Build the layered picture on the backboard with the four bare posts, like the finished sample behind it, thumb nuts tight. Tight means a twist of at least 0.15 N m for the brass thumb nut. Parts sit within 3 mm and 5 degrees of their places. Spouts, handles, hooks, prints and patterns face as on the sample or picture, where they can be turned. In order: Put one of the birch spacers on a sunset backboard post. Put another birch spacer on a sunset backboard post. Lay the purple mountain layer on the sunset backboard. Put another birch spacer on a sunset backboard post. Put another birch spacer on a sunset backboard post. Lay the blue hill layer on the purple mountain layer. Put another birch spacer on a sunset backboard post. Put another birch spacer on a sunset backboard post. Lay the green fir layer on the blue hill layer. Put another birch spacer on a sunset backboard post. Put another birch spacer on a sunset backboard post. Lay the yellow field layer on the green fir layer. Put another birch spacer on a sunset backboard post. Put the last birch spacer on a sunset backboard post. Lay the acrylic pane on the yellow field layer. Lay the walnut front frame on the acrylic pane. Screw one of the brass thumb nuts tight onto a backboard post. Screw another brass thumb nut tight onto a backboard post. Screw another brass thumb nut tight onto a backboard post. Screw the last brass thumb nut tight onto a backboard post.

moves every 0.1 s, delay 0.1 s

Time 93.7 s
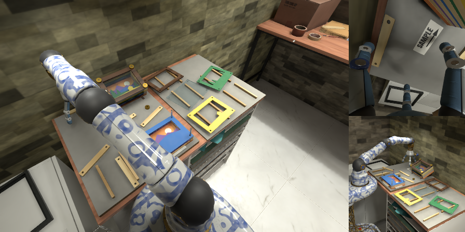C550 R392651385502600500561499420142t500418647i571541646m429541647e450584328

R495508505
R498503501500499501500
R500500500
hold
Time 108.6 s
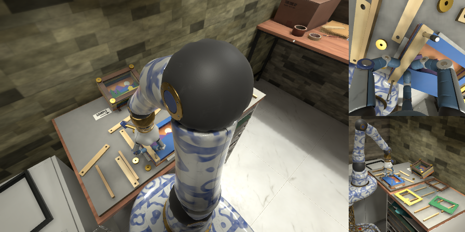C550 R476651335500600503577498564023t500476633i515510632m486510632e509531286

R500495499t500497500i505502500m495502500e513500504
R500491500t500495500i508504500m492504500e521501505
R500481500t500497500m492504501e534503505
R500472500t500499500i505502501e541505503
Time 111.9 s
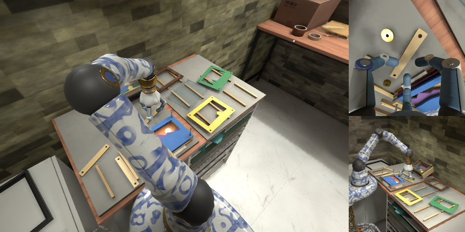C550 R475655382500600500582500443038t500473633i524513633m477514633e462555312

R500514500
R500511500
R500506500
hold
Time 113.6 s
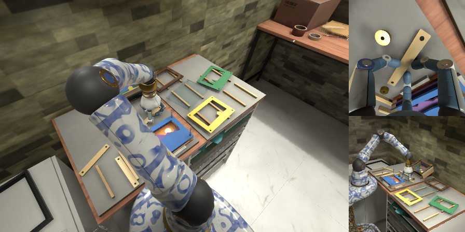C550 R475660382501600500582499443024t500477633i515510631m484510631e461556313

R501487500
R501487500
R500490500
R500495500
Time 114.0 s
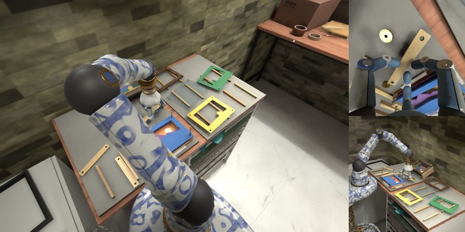C550 R475654382501600500582499443024t500477633i515510632m484510631e462554311

hold
hold
R504494498500495500500t500504497i501497499m500497500
R510486495500489500500
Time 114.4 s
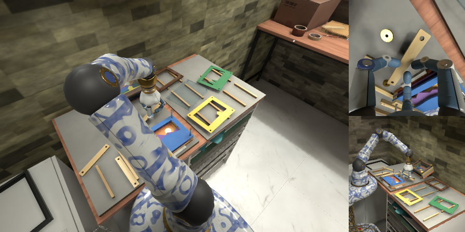C550 R476653382501600500584499445024t500477633i515510632m484510631e463553311

R518477490500482500500
R524469486500474500500
R529466484499468500500
R532468483499466500500
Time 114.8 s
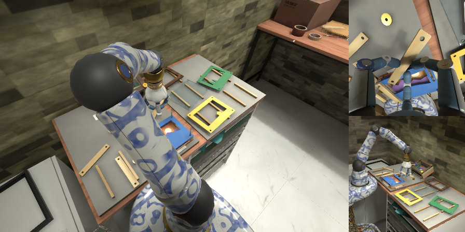C550 R486641377501600500598500480024t500477632i515510631m485510632e475543304

R533475483499465500500e536479481
R533483482499465500500
R532492482499465499500
R532499483499466499500
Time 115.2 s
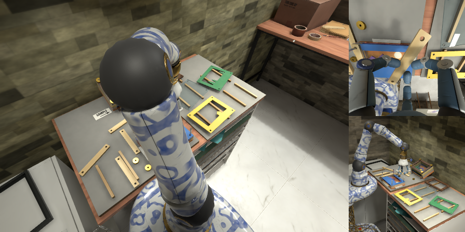C550 R500633369500600500594500533024t500477632i515510631m485510632e492534296

R527505486500472500500
R519508489500480500500
R511507494499488499500t500504498i501497501m499497500
R504505498499495499500
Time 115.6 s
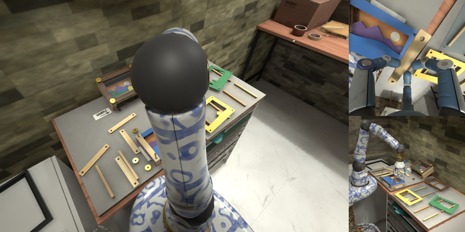C550 R509636364500600499579500562024t500477632i515510631m484510632e499533294

hold
hold
hold
R500501500t500503499i498498498m502498498
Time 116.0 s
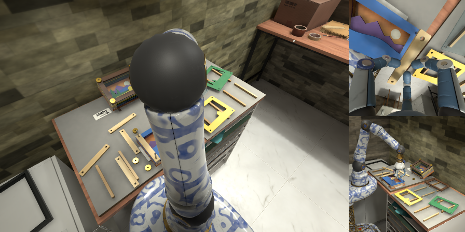C550 R509636364501600499578500563024t500477632i516510633m484510632e499533295

R500502500500500499500
R500504500499500498500
R500506500499500498500t500505498i498497498m502498499
R500509500
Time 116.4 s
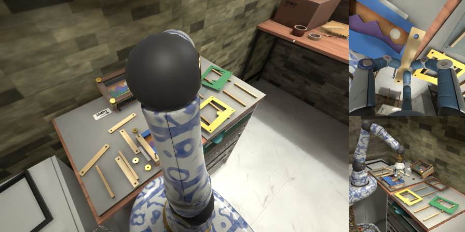C550 R509638364503600498578499563021t500478632i515509632m486508630e497533296

R500513500500500499500t500503499i497498499
R500519500t500501500i498499500m501499500
R500523500t500501501i500501502m499500502
R501522500t500504501i498499502m502499502
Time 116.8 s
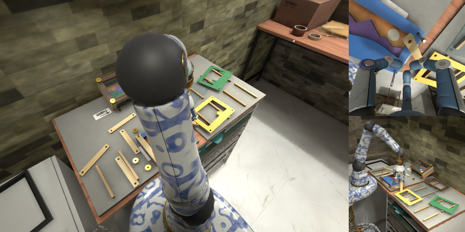C550 R509646364504600498578498563016t500482631i513507631m487507631e492536301

R500518500t500504501
R500510500t500504501i497498501m504498501
R500503500t500504500i496497500m504498500
Rt500504500i496497500m504498500
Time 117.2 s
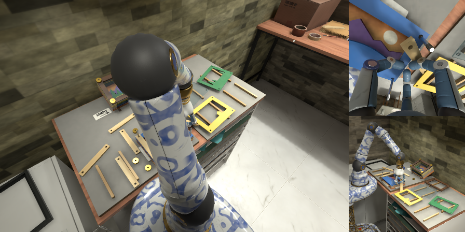C550 R509651364504600498578498563009t500486633i510506633m490506633e489537304

R500500500t500505500i495497500m505497500
Rt500504500i495498500
Rt500505500i496498500m504497500
R500497500t500505500m504498499
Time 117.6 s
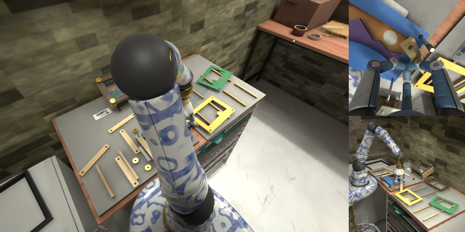C550 R509651364504600498578498563000t500491633i506503634m493504634e490537304

R501494499t500501499i498499498m502499498
R502489499499503501500t500503498i494497496m505497496
R502484500499509501500
R503483503498518502500t500501498i497498497m503499497
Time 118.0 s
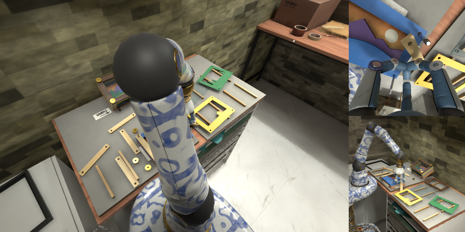C550 R510647363503600497582499558000t500492633i506503634m493504634e492536302

R505485504496527504500t500492501i506504499m495504499
R506489506494532505500t500484501i514509499m486508499
R507492507493535505500t500483501i516510500m484509500
R509496508492536503500t500488499
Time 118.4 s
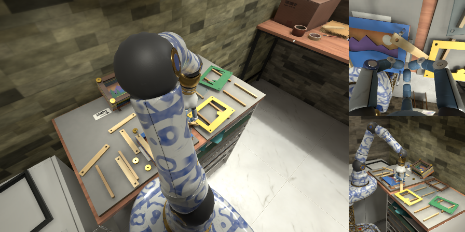C550 R512641366493599490599508514024t500478634i516510633m483510633e490538307

R510501508492535503500i507504500
R511503508491535502500
R511504508490535501500m499501500
R510505508489535501500
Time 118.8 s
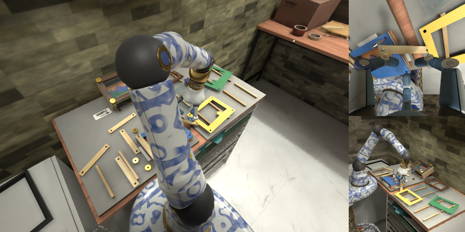C550 R516642369483597483591509459037t500473633i523513633m477513633e486545319

R510506507488534501500
R508508505486534500500e497524530
R504510503486534499500
R502513502485533498500
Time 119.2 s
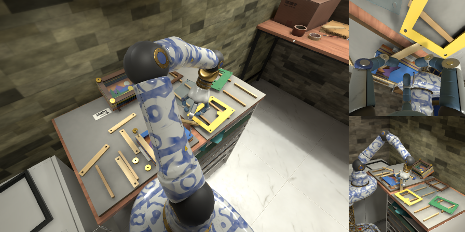C550 R519645371472593475557496418038t500473633i523514633m477513633e485555332

R502513501485531498500
R501511500488525498500
R500508500492517498500
R500504499495509499500
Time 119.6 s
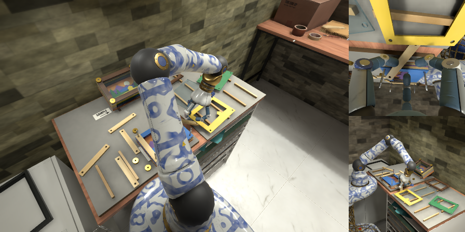C550 R519650371465589471522477405038t500473633i523514633m477513633e486562340

R500501500498503500500
hold
hold
R499503499
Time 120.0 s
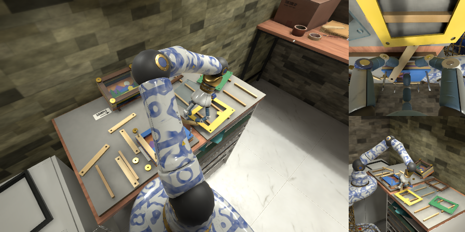C550 R519651371464588470519476405038t500473633i523514633m477513633e486563340

R497507498
R496511496
R495513495
R496510497
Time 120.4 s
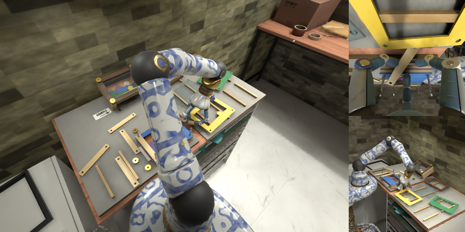C550 R518655370464588470520476405038t500473633i523514633m477513633e485564341

R498505499
R499502499
hold
hold
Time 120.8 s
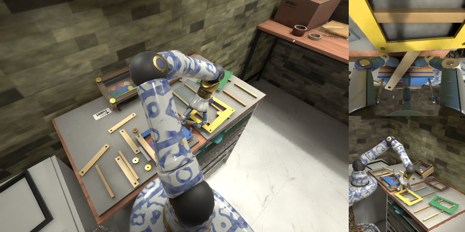C550 R517657369464588470520476405038t500473633i523514633m477513633e484565341

Rt500504500i497498500m503498500
Rt500506500i496497500m505497500
Ri496497500
Rt500504500i495497500m505497500
Rt500498500i495497500m505497500
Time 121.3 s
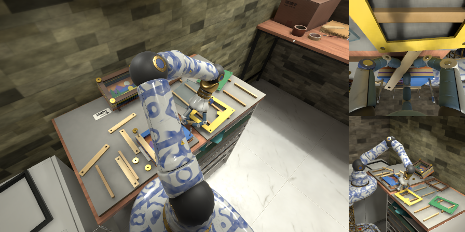C550 R517657369464588470520476405029t500477633i520512633m481511633e484565341

Ri495497499m501499499
Ri495496499
Ri495496499
hold
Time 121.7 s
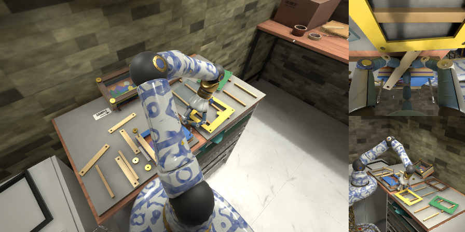C550 R517657369464588470520476405026t500475633i516510633m483510632e484565341

Ri495496499
Ri495496499
Ri495496499
Ri495496499
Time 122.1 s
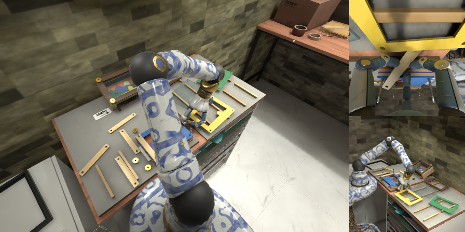C550 R517657369464588470520476405024t500474633i511508634m482510632e484565341

Ri495495499
hold
Ri495495498
Ri495494498
Rt500505499i497496497m502499499
Rt500506498i496495495m504498498
R498500500
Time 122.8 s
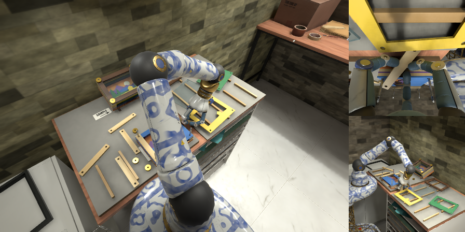C550 R517656369464588470520476405021t500475633i507508634m483510632e484565341

R497499500i497494496
R495497499
R493495499
R493491499
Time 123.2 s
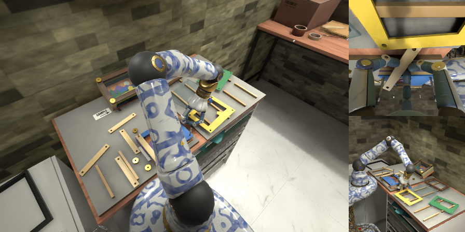C550 R515655369464588470520476405018t500475633i506508633m486508631e483563339

R493488500
R494485500e495495494
R495483499
R496487499
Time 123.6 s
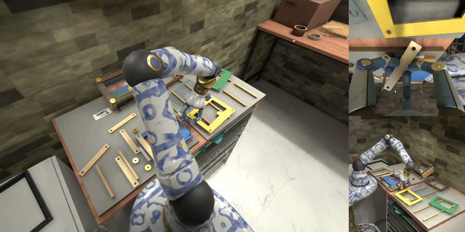C550 R512649369464589470520476405018t500475633i506508633m486508631e481561336

R498492499
R499496500
hold
hold
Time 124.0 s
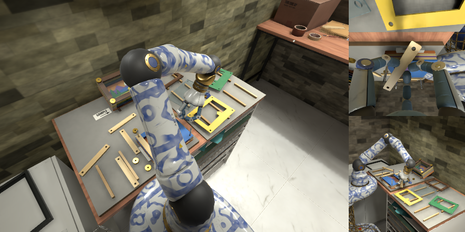C550 R512647369464588470520476405018t500475633i506508633m486508631e481560335

R500497500502496501500
R499493500505490502500
R498489499509482503500
R497485499513475503500
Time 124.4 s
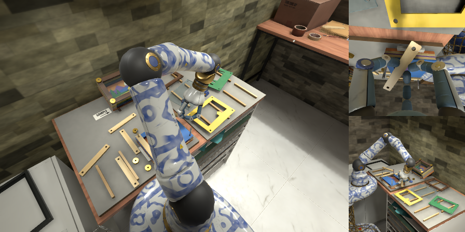C550 R511644369466590472535484408018t500475633i506508633m486508631e482556331

R496483499515471503500
R496484499515469503500
R496487500514468503500
R496490500513468502500
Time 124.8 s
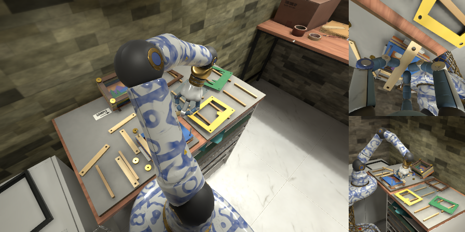C550 R510638369473594478574505433018t500475633i506508633m486508631e484547321

R496493499513467502500
R496494499513467501500
R497494499512467501500e507488479
R496495499511467500500
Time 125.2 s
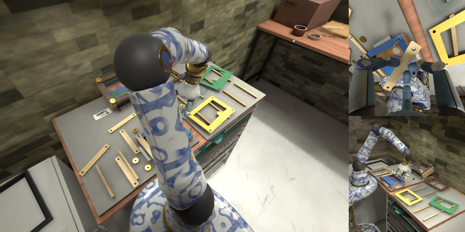C550 R508635368481597485597516479018t500475633i506508633m486508631e488540311

R496495500511466499500
R496496499510466499500
R497499499509467498500
R496502499508467497500
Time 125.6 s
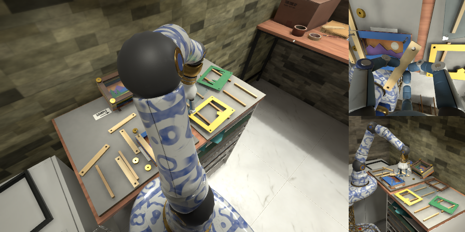C550 R507634368489599492594513533018t500475633i506508633m486508630e493536303

R497505499507473498500
R498507500505480498500
R499506500502488498500
R499504500501495499500
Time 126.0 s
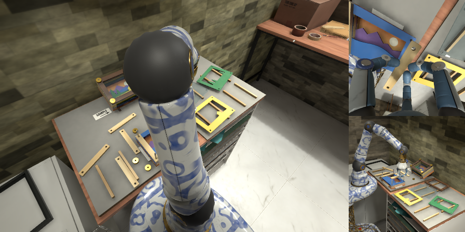C550 R506636368494600497578507562018t500475633i506508633m486508630e495535300

R500502500
hold
hold
R500500500500500501500
R500501499
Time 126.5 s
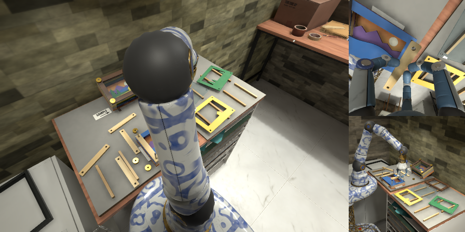C550 R506637368494600497578507563018t500475633i506508633m486508630e495535300

R500504499
R499506500
R500510500
R500514500
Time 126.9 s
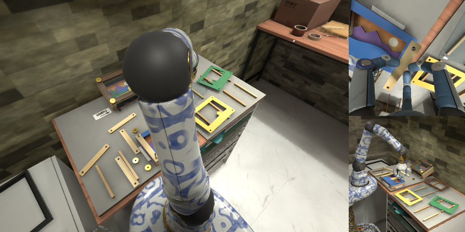C550 R506639368493600497577507563018t500475633i506508633m486508630e494535302

R500519500500500501500
R500523500
R501521500
R500516500
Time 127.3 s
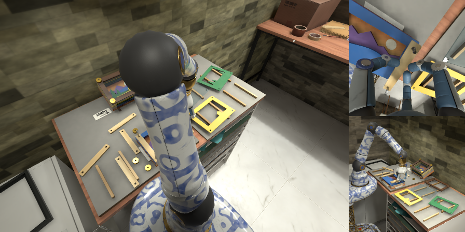C550 R506648368492600497577508563018t500475633i506508633m486508630e491538307

R500509500
R500504500
hold
hold
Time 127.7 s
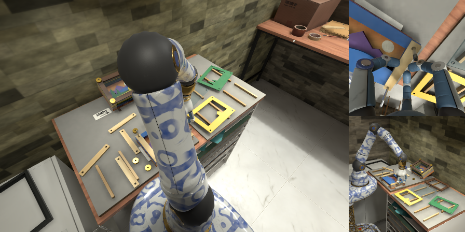C550 R506652368492600497577508563018t500475633i506508633m486508631e490539309

Ri498495497
R500499500t500503499i502498499m497501501
Rt500499499i511503500m493504502
R500498500t500497500i517506500m491505502
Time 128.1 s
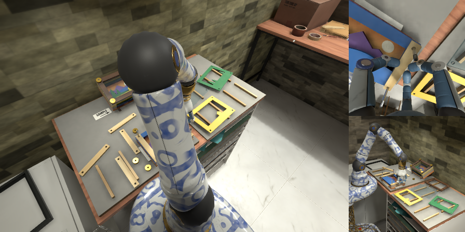C550 R506651368492600497577508563019t500475633i507508632m485509631e490539309

R500496500t500496500i517506500m492504501
R500493500t500497500i511504500
R500485500i505502500
R501476500m499501500
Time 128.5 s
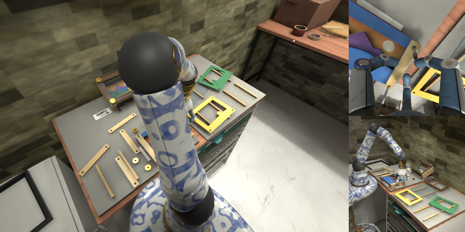C550 R506649368492600497577508563039t500472633i524514632m476513632e492537306

R500470500
R500468500
R500474500
R500484500
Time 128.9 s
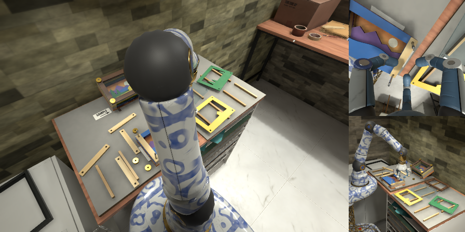C550 R506636368492600498577508563040t500472633i524514632m476514632e497534299

R500493500
R500498500
hold
hold
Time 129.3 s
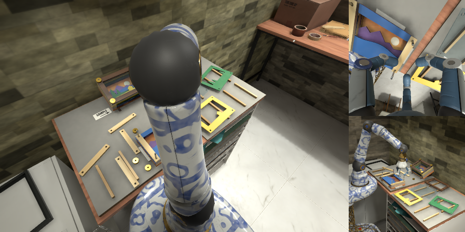C550 R506633368492600497577508563040t500472633i524514632m476514632e498534298

hold
B496494500
B490486500
B486479500
B485477500
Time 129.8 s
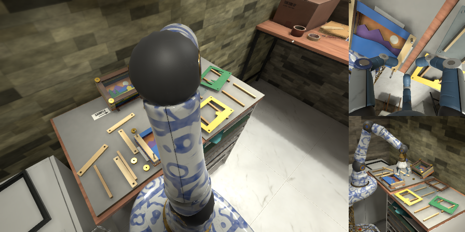C550 R506633368492600497577508563040t500472633i524514632m476514632e499534299

B488481500
B493490500
B498495500
B500491500
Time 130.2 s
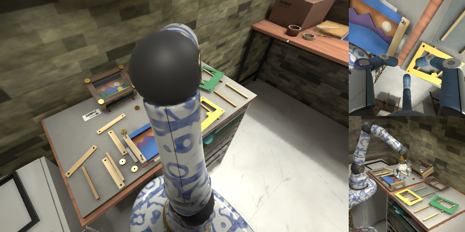C550 R506633368492600497577508563040t500472633i524514632m476514632e498534299

B501482500
B500473501
B500466501
B500460501
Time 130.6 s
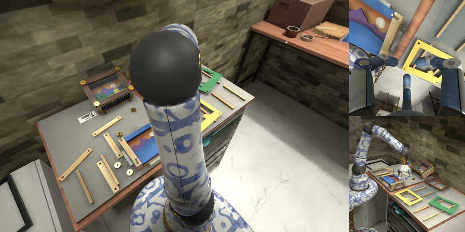C550 R506633368492600497577508563040t500472633i524514632m476514632e499534300

B500455501
B500451501
B500449501
B500448501
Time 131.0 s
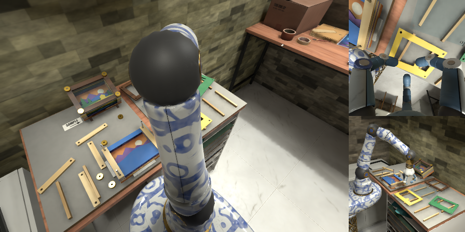C550 R506633368492600497577508563040t500472633i524514632m476514632e500534300

B500448501
B500450501
B500453501
B500457501
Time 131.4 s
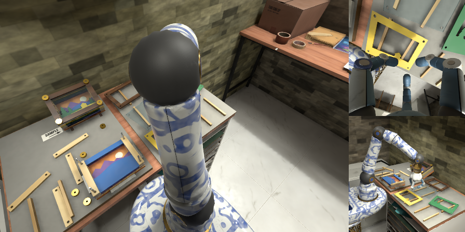C550 R506633368492600497577508563040t500472633i524514632m476514632e500534300

B500463500
B500470500
B500478501
B500487501
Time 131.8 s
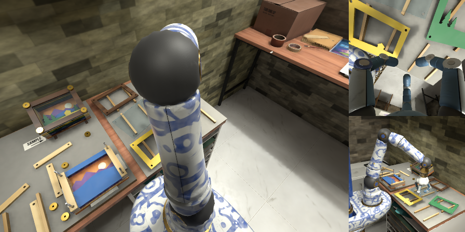C550 R506633368492600497577508563040t500472633i524514632m476514632e498534299

B500495500
hold
hold
hold
